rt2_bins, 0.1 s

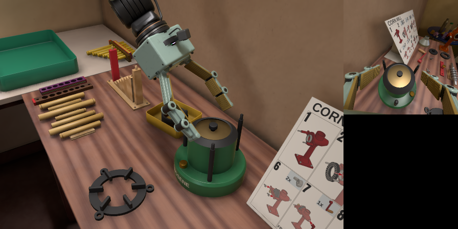R 884 -348 957, 25 -67 -70, -94 -34 0, 146. Camera 480 -800 1397, 44 69 -58, 84 -54 0

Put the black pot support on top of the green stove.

0 115 132 136 128 128 125 44
